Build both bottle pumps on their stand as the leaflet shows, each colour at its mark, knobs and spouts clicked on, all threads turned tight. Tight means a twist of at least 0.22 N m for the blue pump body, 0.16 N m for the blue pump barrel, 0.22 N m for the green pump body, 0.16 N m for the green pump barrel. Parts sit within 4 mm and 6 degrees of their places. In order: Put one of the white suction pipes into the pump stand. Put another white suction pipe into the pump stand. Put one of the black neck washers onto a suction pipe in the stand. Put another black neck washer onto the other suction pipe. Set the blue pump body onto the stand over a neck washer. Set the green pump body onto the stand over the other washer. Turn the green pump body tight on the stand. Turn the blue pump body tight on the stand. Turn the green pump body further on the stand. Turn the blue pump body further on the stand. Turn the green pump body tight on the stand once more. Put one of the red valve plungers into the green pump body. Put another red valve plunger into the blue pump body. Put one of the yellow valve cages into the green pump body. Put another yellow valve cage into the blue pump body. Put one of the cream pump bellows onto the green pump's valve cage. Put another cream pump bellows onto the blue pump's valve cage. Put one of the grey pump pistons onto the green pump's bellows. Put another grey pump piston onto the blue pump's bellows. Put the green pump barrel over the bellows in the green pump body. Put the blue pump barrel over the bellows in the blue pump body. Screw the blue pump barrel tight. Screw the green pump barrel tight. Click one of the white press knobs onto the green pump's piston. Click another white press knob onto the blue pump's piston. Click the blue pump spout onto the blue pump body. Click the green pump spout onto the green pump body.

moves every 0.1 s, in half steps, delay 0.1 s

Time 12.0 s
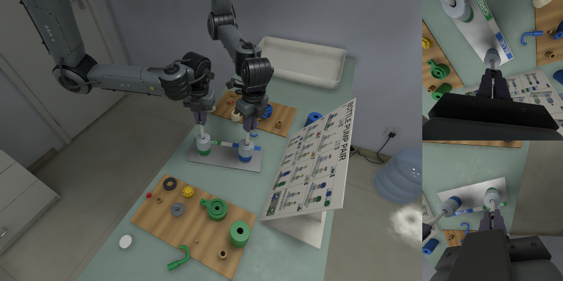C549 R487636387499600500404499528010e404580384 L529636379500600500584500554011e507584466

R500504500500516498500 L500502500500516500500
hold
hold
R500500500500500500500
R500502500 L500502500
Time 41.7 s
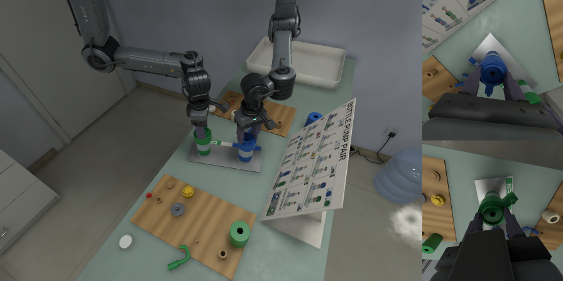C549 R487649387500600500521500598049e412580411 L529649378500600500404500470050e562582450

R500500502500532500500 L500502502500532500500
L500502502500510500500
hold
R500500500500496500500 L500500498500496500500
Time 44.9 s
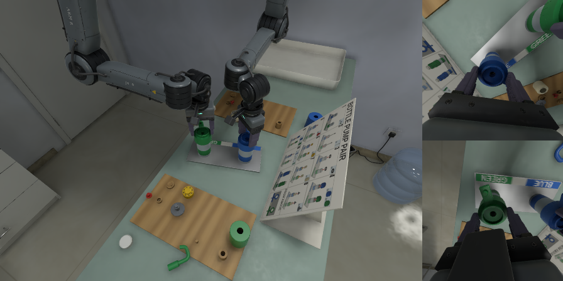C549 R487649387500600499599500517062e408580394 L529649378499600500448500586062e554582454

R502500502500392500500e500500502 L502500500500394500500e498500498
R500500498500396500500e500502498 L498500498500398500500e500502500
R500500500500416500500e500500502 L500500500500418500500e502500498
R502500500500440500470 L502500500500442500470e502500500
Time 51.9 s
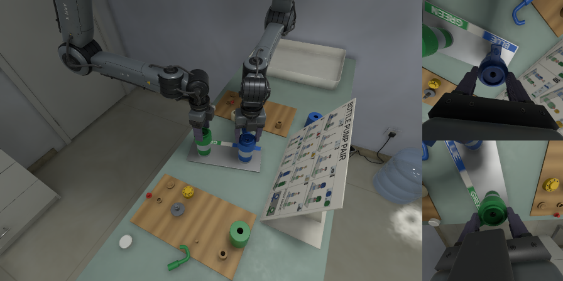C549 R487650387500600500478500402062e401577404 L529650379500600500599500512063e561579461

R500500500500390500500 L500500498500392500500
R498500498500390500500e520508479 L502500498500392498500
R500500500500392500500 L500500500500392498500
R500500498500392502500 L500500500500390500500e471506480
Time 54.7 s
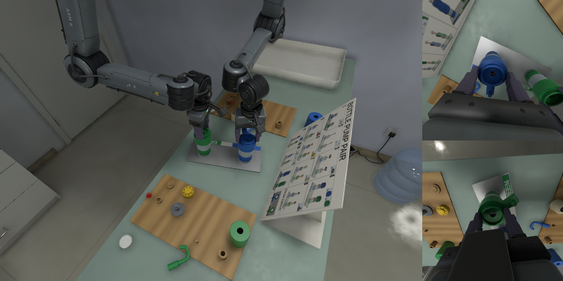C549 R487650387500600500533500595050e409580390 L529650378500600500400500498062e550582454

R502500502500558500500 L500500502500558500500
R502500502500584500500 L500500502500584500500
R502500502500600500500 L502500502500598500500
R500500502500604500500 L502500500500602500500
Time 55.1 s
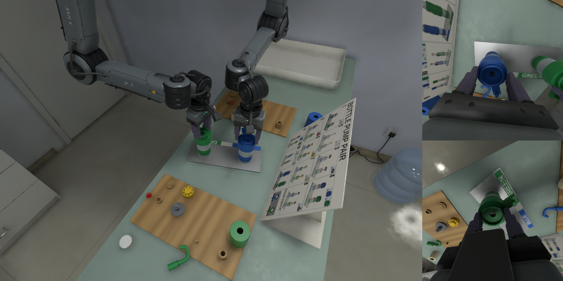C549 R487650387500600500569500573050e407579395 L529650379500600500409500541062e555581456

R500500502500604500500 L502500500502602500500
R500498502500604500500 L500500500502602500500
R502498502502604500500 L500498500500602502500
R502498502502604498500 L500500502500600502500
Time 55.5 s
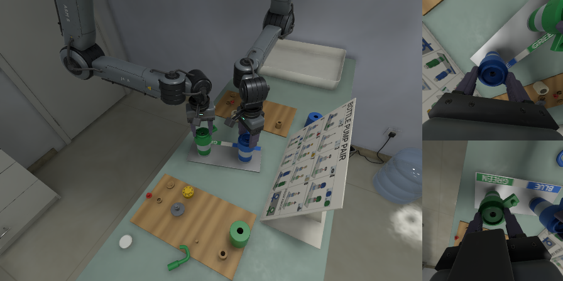C549 R487650387500600499600500502050e403578400 L529650378501600500466500594062e560580458

R500498502500592498500 L500500502500588502500
R500498502500570500500 L500500500500568500500
R500498502500546500512 L500500500500544500500
hold
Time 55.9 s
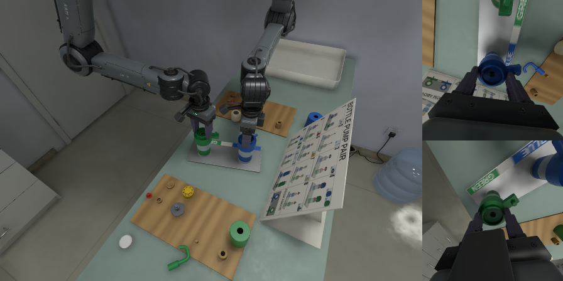C549 R487650387500600500579500439050e401577403 L529650379500600500531500595062e561579460

R500498502500506498500
hold
R500498502500500500500 L498500502500500500500
L500500500
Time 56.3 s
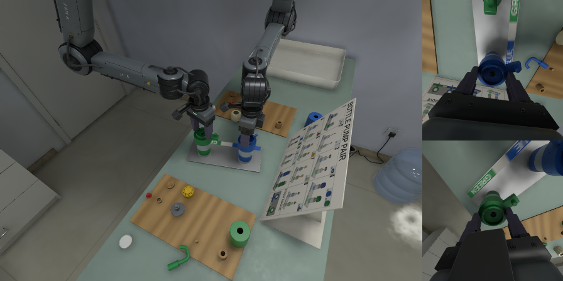C549 R487650388500600500573500432062e401577404 L529650379500600500539500592062e561579461

R502500498500488500500 L502500498500488500500
R502500498500468500500 L500500500500466500500
R500500498500442500500 L498500500500440500500
R500500500500416500500 L500500498500416500500
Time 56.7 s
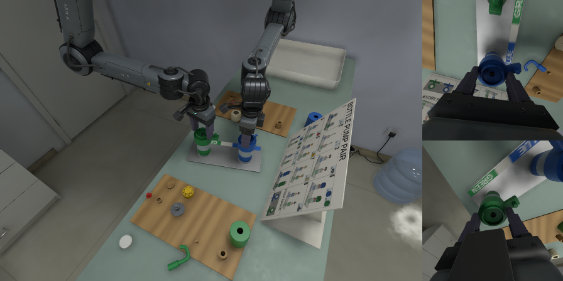C549 R487650388500600500578500438062e401577403 L529650379500600500532500595062e561579461

R500500500500402500500 L500500500500404500500
R500500500500398500500 L500500500500400500500
R500500500500398500500e512504490 L500500500500398500500e492504490
R498500498500398500500 L498500500500398498500
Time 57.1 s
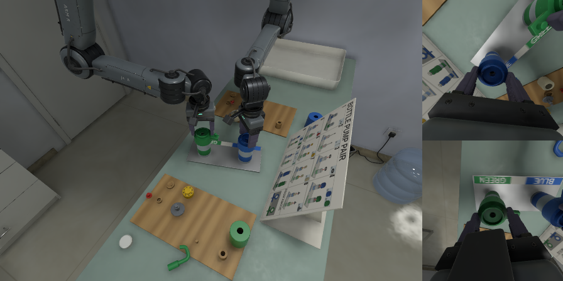C549 R488650388500600499600500509062e403578399 L529650379499600500458500591062e557580459

R500500500502398500500 L502500502500398498500
R500500498500398502500 L500500498500398500500
R500500502500412502500 L500500500500410500500
R498500500500432500500 L500500500500432498500
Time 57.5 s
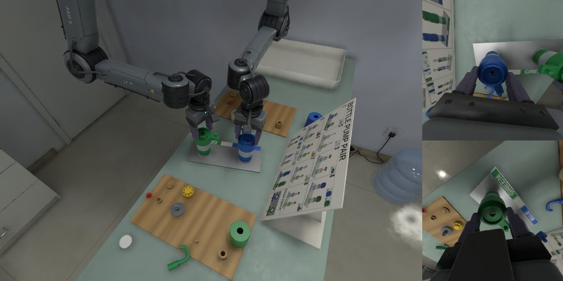C549 R488650388500600499563500578062e407579395 L529650379500600500406500533062e554581456

R502502502502458500471 L500500500500458498470
R500502498502484502500 L500502498500482500500
hold
R500500502500500500500
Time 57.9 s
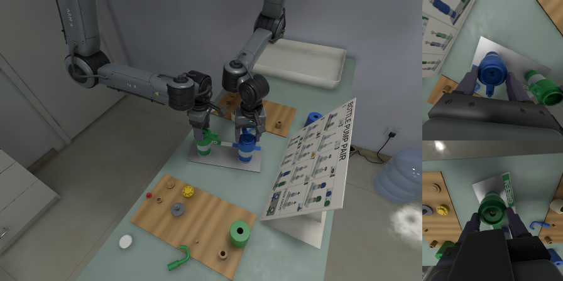C549 R488650387500600500533500595062e410580391 L529650378500600500400500498062e550582454

hold
hold
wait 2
R500500502500500500512
hold
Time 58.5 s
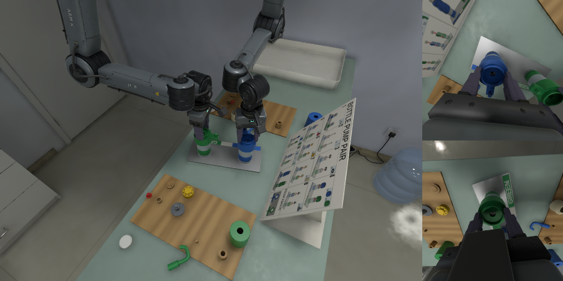C549 R487650387499600500532500595050e410580391 L529650378500600500400500498050e550582454

hold
hold
hold
hold
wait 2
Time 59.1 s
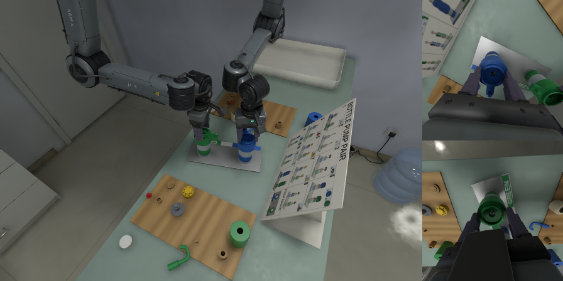C549 R487650388500600500532500595062e410580391 L529650378500600500400500498050e550582454

R500500500500512500500 L500500502500512500500
R500500500500532500500 L500500502500532500500
R500500500500558500500 L500500502500558500500
R500500500500582498500 L500500502500582500500
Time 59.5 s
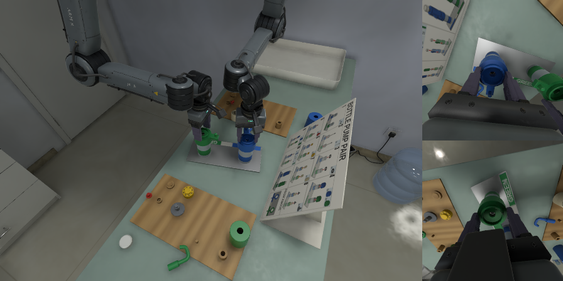C549 R487650388499600500543500590062e409580393 L529650378500600500400500510050e551582455

R500500502498596498500 L500500502500596500500
R498500500498600500500 L500500502500600498500
R500500500500598500500 L500500502500602498500
R500500500500598500500 L500500502500602498500
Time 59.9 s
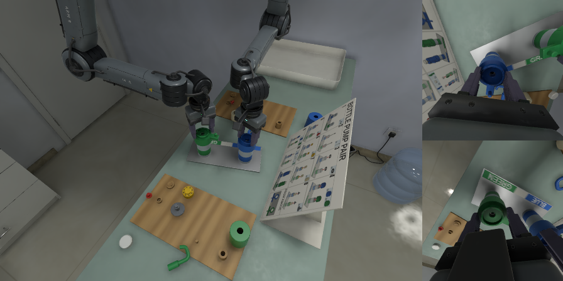C549 R487650388500600500595500532062e405579398 L529650378500600500437500577050e556581458

R500500500500598500500 L500500502500600500500
R498500500500598500500 L500500500500600500500
R498500502498588500500 L500500500500590500500
R498500500498568500500 L500500500500568500500
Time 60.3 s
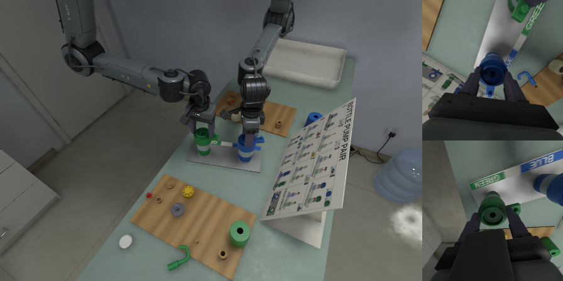C549 R487650388500600500591500458062e402578403 L529650378500600500508500600050e559580460

R501500496500542500500 L500500500500542500512
R502500500500516500500 L500500500500518500500
hold
hold
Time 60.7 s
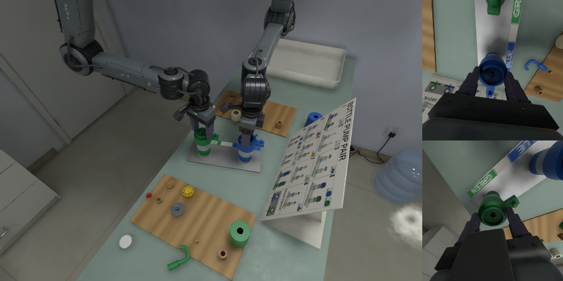C549 R487650388500600500577500436062e401577404 L529650379500600500535500594062e560579461

hold
hold
R500500500500490500500 L500500500500490500500
R500500500500474500500 L500500500500474500500
R500500500500452500500 L500500500500452500500
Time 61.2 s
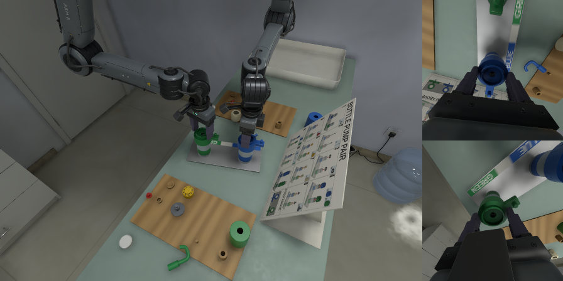C549 R487650388500600500581500441062e401577403 L529650379500600500529500596062e560579461

R500500500500432500500 L500500500500432500500
R500500500500420500500 L500500500500420500500
R500500500500418500500 L500500500500416498500
R500500500502428500500 L500500500500426498500
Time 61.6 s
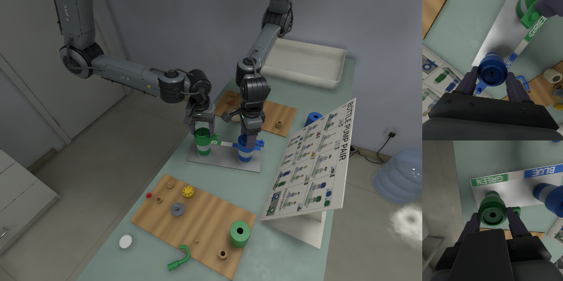C549 R487650388500600499600500490062e402578401 L529650379499600500475500597062e558580460

R500500500502444500500 L500500498500446500500e498500498
R500500502500464500470 L500500500500466500470
R500500500e498498500
Re497498508
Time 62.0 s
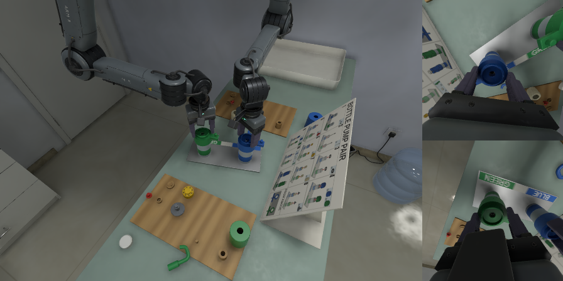C549 R488650388500600500596500527062e404578399 L529650379500600500442500581062e558580459

L500500502500500500500
R500500500500500500500
hold
hold
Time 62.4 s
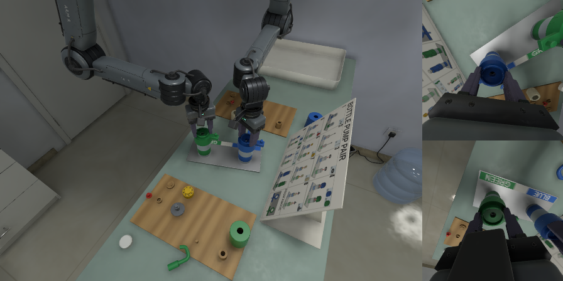C549 R487650388500600500596500527050e404578400 L529650378500600500442500581050e558580459

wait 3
R502500500500524500500 L500500502500524500500
R502500500500550500500 L500500502500550500500
R502500500500576500500 L500500500500576500500
R500500500500598500500 L500500500500598500500
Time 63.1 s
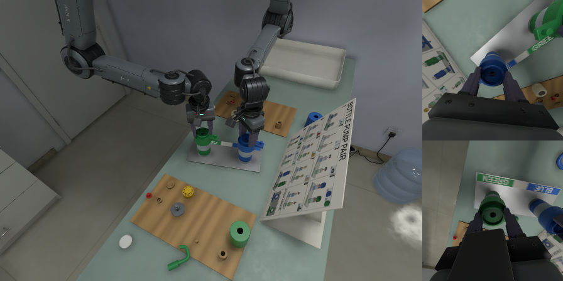C549 R487650388500600500600500509049e403578401 L529650378500600500458500591050e559580459

R500500500500608500500 L500500500500608500500
R500500500500610500500 L500500500500608500500
R500500500500608500500 L500500500500606500500
R500500500500608500500 L500500500500608500500
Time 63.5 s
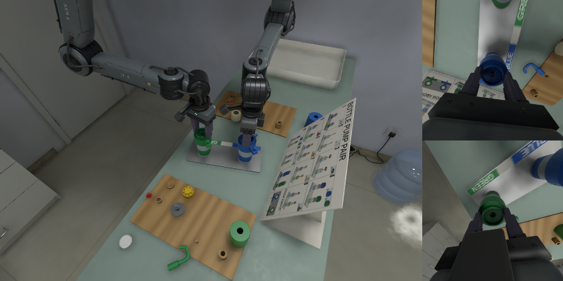C549 R487650388500600500575500434049e401577403 L529650378500600500535500594050e560579461

R500500500500608498500 L500500500500608500500
R500500502500608498500 L500500500500606500500
R500500502500608500500 L500500500500606500500
R500500502500606500500 L500500500500606500500
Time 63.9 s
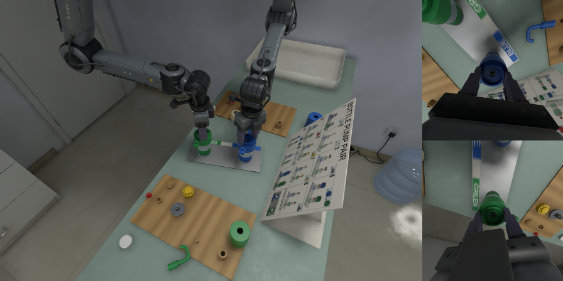C549 R488650387500600500501500400049e401577406 L529650378500600500593500536050e562579461

R500500502500606500500 L500500500500608500500
R500500502500608500500 L500500500500608500500
R500500502502608500500 L500500500500606500500
R500500502502608500500 L500500500500606500500
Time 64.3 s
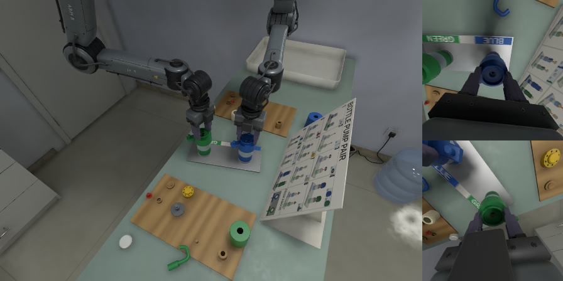C549 R487651387500600499426500433049e403577407 L529651378500600500589500455050e562580459

R499500504500608500500e529506522 L500500500500608500500
R499500504500608500500 L500500500500608500500
R501500504500608498500 L500500500498608500500
R502500502500608498500 L500500500498606500500e526506456
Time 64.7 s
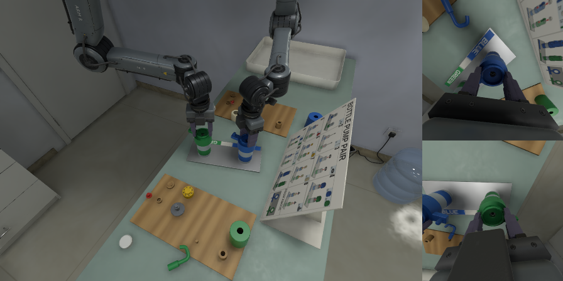C549 R487651387500600499400500500049e409579411 L529651378500600500537500407050e564581454

R502500502500608498500 L500502502500606500500e528504458
R502500502500604498500 L500502502500604500500e522498478
R502500502500584498500 L500500502500586500500e514498492
R502500502500560498500 L500500502500560500500e504502499
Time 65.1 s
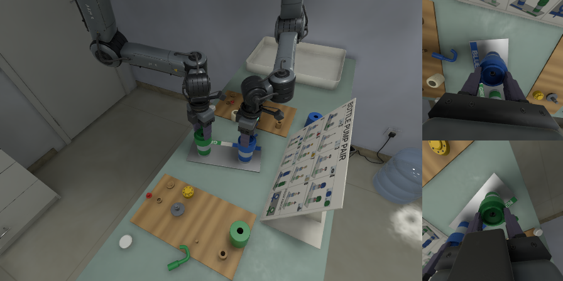C549 R487651387499600500441500580049e418579421 L529651378500600500448500415050e568581447

R502500502500532500500 L500500502500530500500
L500500502500510500500
hold
hold
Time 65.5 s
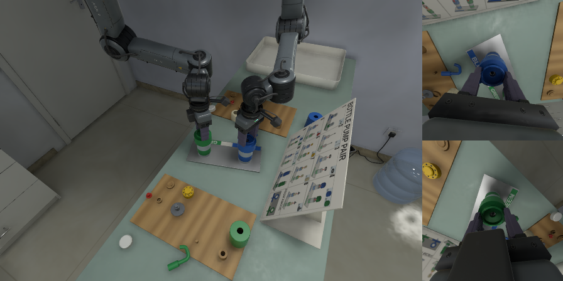C549 R487651387499600500464500593049e422578426 L529651378500600500426500432050e568581446

R502500502500502498512 L500500502500502500512
hold
hold
hold
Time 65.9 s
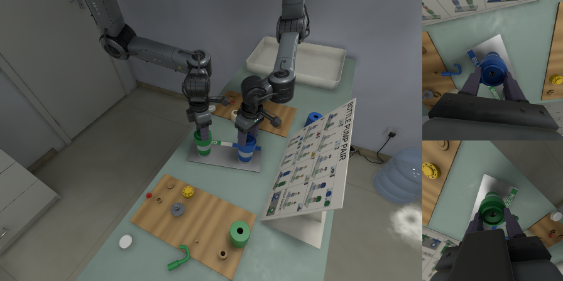C549 R487651387500600500465500593049e422578427 L529651378500600500426500432050e568581446

hold
hold
L500500498
hold
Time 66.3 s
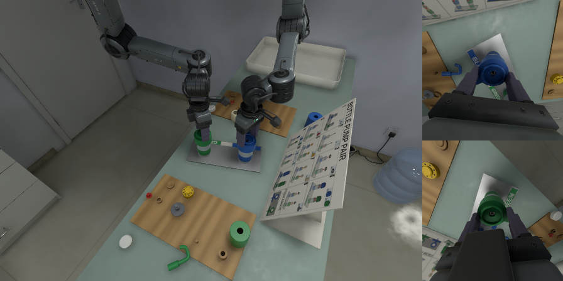C549 R487651388500600500465500594061e422578428 L529651379500600500426500433062e568581446

hold
R500488500 L500496500
R511474496498500498500e471520415 L498492500e479502512
R507472495e437522346 L498490498e477502516
